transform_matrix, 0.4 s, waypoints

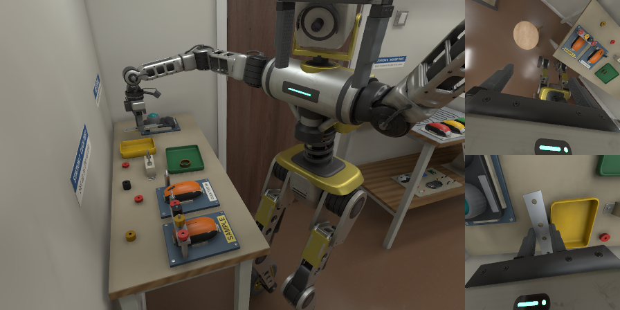R 334 -605 75, 1 1 -100, 20 98 1, 27. L 381 222 475, 0 0 -100, 0 -100 0, 110. Base. Camera 698 435 555, -55 -66 -51, -78 63 1
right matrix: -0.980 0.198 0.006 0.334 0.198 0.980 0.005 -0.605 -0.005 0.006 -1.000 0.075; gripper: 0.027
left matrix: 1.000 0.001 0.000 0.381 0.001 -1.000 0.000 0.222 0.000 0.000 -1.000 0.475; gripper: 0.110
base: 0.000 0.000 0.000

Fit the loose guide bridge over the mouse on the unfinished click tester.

right matrix: -0.955 -0.296 0.002 0.365 -0.296 0.955 0.001 -0.460 -0.002 0.000 -1.000 0.104; gripper: 0.019
left matrix: 1.000 0.001 0.001 0.381 0.001 -1.000 0.000 0.223 0.001 0.000 -1.000 0.475
